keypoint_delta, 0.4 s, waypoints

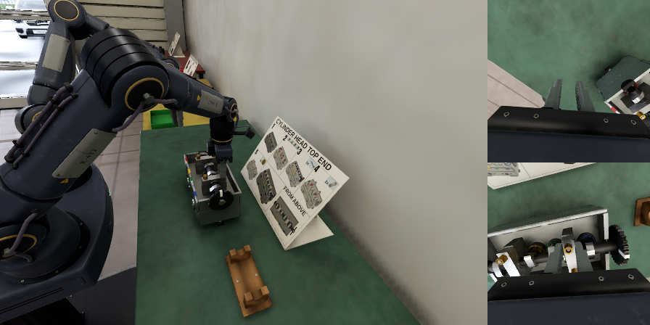R -49 460 591, 0 100 0, 23 0 -97, 21. L -260 422 870, 0 100 0, 84 0 -54, 23. Base. Camera 629, 3 58 82, 100 -5 0

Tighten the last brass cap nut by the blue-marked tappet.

R500500500505500480495500521 L500500500
